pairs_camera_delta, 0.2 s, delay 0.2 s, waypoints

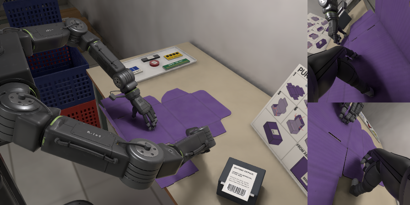R 149 166 1099, 15 66 73, -20 -71 68, 29, tips 12 11 90, 13 68 91, 5 36 62, -8 33 56, -18 33 50. L -48 85 1199, 6 81 59, -74 -36 57, 81, tips 12 13 102, 18 -89 104, 4 -93 104, -11 -90 102, -24 -88 86. Base. Camera 802, -3 -80 -60

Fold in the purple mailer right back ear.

R: position x=-2 y=-7 z=+1 rotation rx=+12.0 ry=-1.8 rz=+1.7 grip=-1 thumb thumb_x=+1 thumb_y=+0 thumb_z=+0 index index_x=+0 index_y=+0 index_z=+1 middle middle_x=+0 middle_y=+0 middle_z=+0 ring ring_x=+0 ring_y=+0 ring_z=+0 little little_x=+0 little_y=-1 little_z=+1 | L: position x=-1 y=+9 z=+7 rotation rx=+0.4 ry=+0.0 rz=+0.9 grip=-4 thumb thumb_x=+3 thumb_y=-11 thumb_z=+3 index index_x=+0 index_y=+0 index_z=+0 middle middle_x=+0 middle_y=+1 middle_z=+2 | base forward=+0 left=+0 turn_left=+0.0
